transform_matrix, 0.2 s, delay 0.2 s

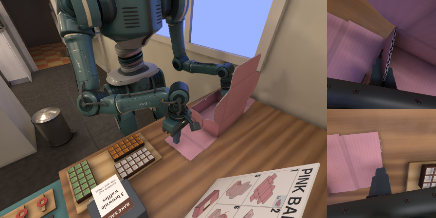R 413 -105 55, 0 -3 -100, 13 -99 3, 0. L 433 293 18, 35 10 -93, 27 -96 0, 3. Base. Camera 695 -396 514, -62 51 -60, 65 76 -3
right matrix: 0.992 0.126 0.001 0.413 0.126 -0.992 -0.029 -0.105 -0.003 0.029 -1.000 0.055; gripper: 0.000
left matrix: 0.897 0.268 0.352 0.433 0.247 -0.964 0.102 0.293 0.367 -0.004 -0.930 0.018; gripper: 0.003
base: 0.000 0.000 0.000

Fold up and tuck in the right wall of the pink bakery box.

right matrix: 0.999 0.033 -0.025 0.417 0.033 -0.999 -0.022 -0.120 -0.025 0.021 -0.999 0.044
left matrix: 0.897 0.269 0.350 0.431 0.249 -0.963 0.100 0.292 0.365 -0.003 -0.931 -0.003; gripper: 0.005
